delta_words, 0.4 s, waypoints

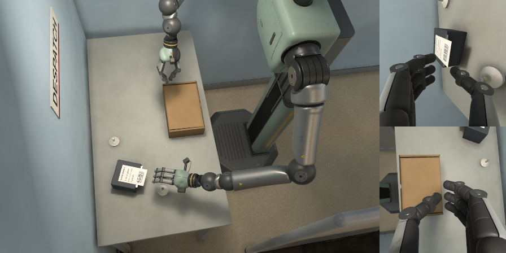R -11 1251 813, -4 86 -50, -98 -14 -16, 4, tips 0 -11 145, 23 10 147, 0 10 147, -23 10 146. L -38 1400 394, -90 41 17, 41 91 -6, 26, tips 0 23 145, 23 -21 147, 0 -21 147, -23 -21 146. Base. Camera 2304, 6 91 42, 100 -7 0

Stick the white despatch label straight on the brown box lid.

R right 0 close 1t500500500i500499500m500500500r500500500 L left 35 down 37 away 10 tipleft 4 close 8t500494499i500504499m500505499r500504499
